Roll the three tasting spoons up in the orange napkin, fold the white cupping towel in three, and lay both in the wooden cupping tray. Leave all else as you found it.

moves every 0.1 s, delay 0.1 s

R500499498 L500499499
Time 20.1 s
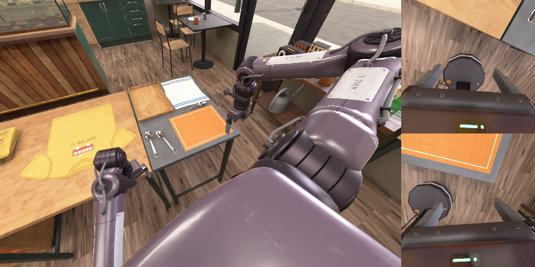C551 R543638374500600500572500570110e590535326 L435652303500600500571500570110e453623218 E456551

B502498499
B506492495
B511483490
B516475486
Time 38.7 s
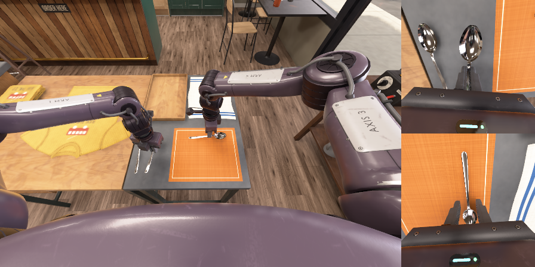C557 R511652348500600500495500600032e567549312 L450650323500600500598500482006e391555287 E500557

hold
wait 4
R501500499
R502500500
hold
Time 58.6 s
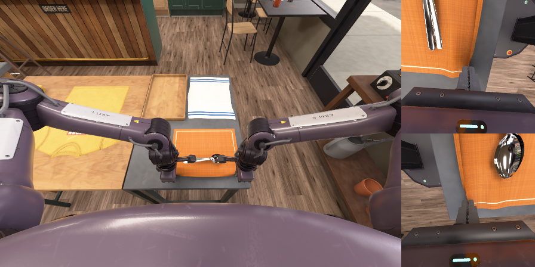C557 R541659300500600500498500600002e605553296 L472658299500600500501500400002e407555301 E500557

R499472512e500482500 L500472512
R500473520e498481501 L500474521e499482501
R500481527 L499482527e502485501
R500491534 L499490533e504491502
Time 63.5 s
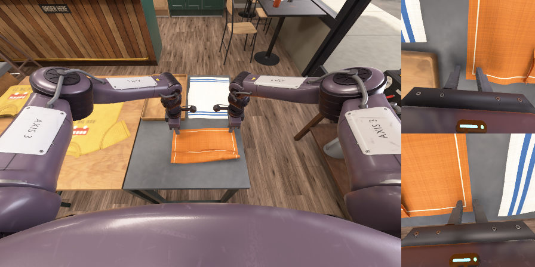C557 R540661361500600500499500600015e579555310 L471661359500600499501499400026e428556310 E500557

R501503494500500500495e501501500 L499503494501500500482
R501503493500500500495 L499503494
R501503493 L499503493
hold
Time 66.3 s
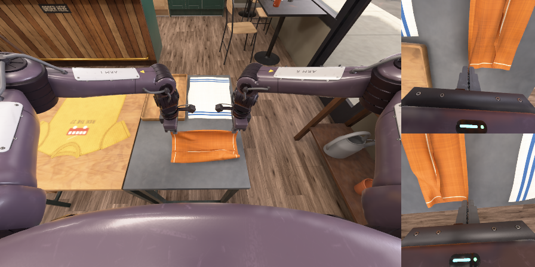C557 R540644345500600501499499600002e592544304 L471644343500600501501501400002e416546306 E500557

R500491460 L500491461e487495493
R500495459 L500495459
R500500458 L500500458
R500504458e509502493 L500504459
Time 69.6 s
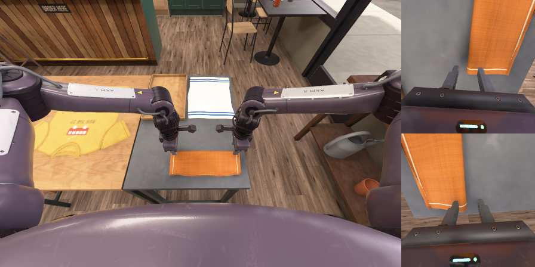C557 R540653328499600500499500600040e599547300 L472653326500600500501500400040e410550303 E500557

hold
hold
hold
hold
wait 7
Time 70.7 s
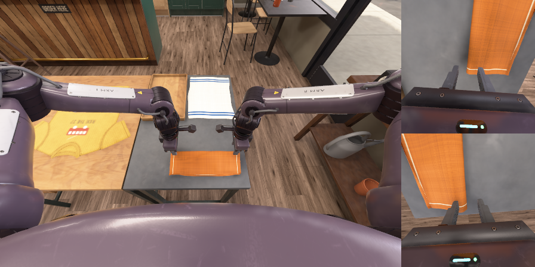C557 R540653328499600500499500600040e599547300 L472653326500600500501500400040e410550303 E500557

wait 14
R501511496498500500500 L501511500498500500500
R502522493496500500500 L501521500496500500500
R501522495 L501521500
R500515498499500500490 L500515499499500500490
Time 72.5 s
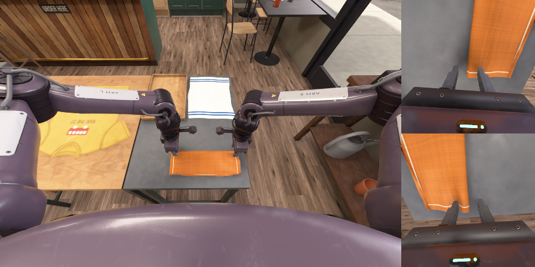C557 R541658327500600497499503600040e598550301 L472658327500600497501497400040e412553304 E500557

R500506496 L500508496
R500502493499500500481 L500501494499500500480
R500502492498500500500 L500501492498500500500
R500502490497499500469 L500501491497500500474
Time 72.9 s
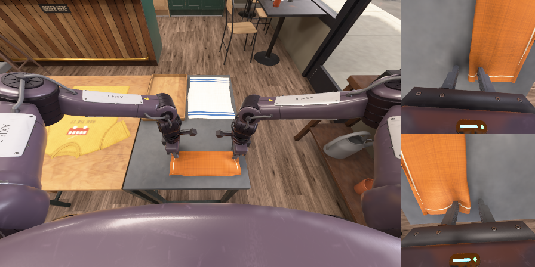C557 R541661326500600496499504600040e597552301 L472662327500600496502496400036e413555305 E500557

R500501489495499500500 L499501490496500500500
R500501489494500500493 L499501492496500500495
R500501492495501500495 L499501492495500500495
R500501493495500500500 L499500493495500500500
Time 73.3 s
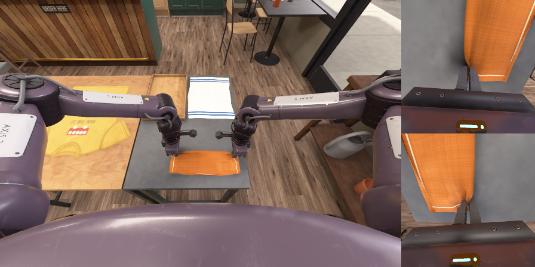C557 R540661323500599490499510599002e597553302 L473661323500600490502490401003e414556305 E500557

hold
R500501495
hold
R501499495 L500499497
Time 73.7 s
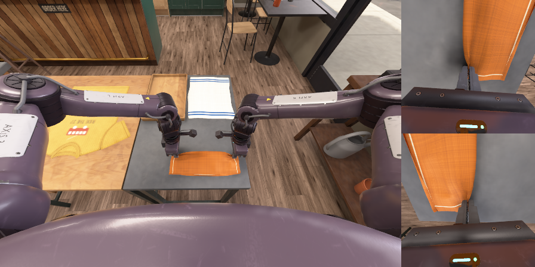C557 R540661322500599487498513599002e596553302 L472661322500599487502487401003e414556304 E500557

R501490494501502500500 L500489496502502500500
R500479495504503500500 L500478495505503500500
R500473495506502500500 L499473494506502500500
R500473494506501500500e509484493 L499473495506501500500e492483497
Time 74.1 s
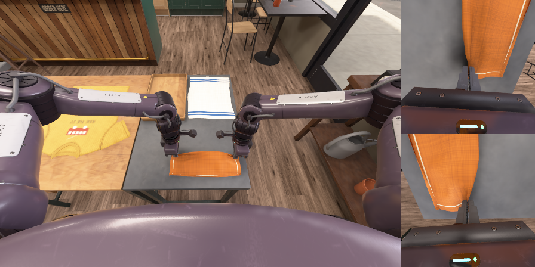C557 R541657320499599490501510599002e599551300 L473657321500600490499490400003e412553303 E500557

R500473495506500499500e507482494 L500473495506500500500e495483498
R500475496506500499500 L500475495505500500500
R500485497 L499485497503500500500
hold
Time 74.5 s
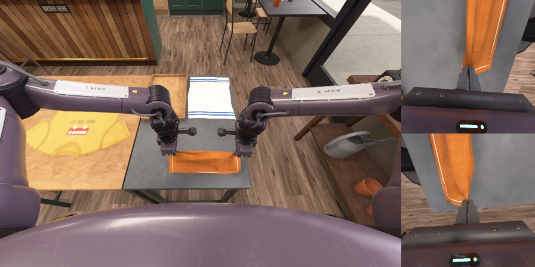C557 R541645319500600500502500600002e603544297 L472645319500600499498499400003e408546302 E500557

hold
hold
L500499499
hold
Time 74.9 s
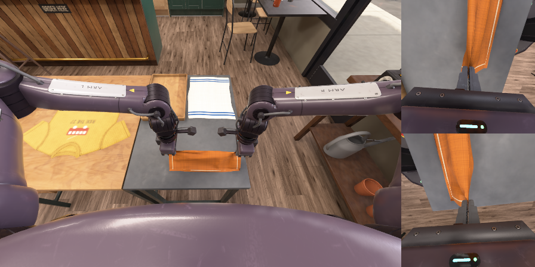C557 R541644318500600500502500600002e604544297 L472644319500600500498500400003e407546301 E500557

hold
hold
R500499499
hold
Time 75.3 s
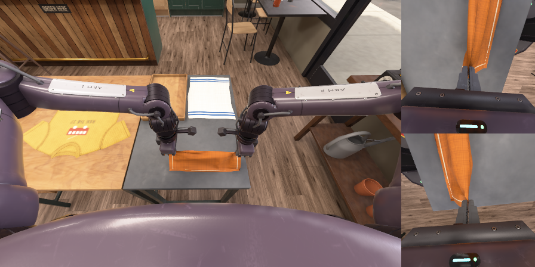C557 R541644318500600500502500600002e604544297 L472644319500600500498500400003e407546302 E500557

hold
hold
hold
hold
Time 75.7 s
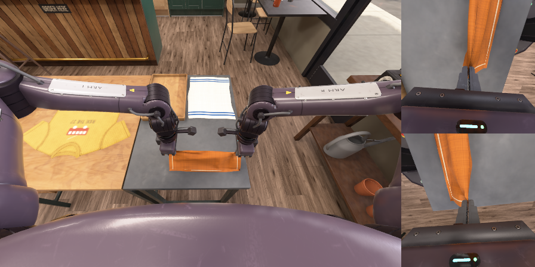C557 R541644318500600500502500600002e604544297 L472644319500600500498500400003e407546301 E500557

hold
hold
R499498500 L499498499
R498492503500498500500 L498492499500498500500
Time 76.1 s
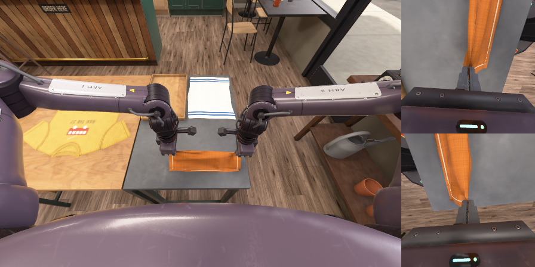C557 R541644318500600500502500600002e604544297 L472644319500600500498500400003e407546301 E500557

R496486508500496500500 L496486498500496500500
R494484516501491500500 L494485494500491500500
R492485524500485500500 L495486489500485500500e496489496
R490487529500482500500 L496488489500482501500e497484497
